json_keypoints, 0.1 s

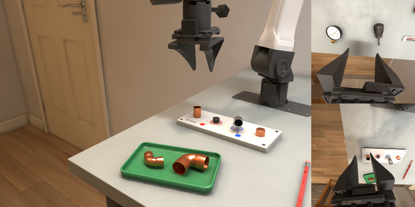R 214 -405 112, 0 0 -100, -31 95 0, 38. L 399 298 117, -2 2 -100, 1 100 2, 75. Camera 736 -18 281, -64 -67 -37, -71 70 -5
{"right": {"points": [215.0, -404.4, 232.2, 223.4, -432.5, 112.3, 205.4, -377.4, 112.1]}, "left": {"points": [401.0, 295.2, 237.3, 399.5, 345.3, 118.3, 398.1, 250.3, 116.4]}}

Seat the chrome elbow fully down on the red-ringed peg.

{"right": {"points": [234.8, -354.0, 224.6, 248.0, -381.1, 104.9, 222.9, -328.9, 104.3]}}
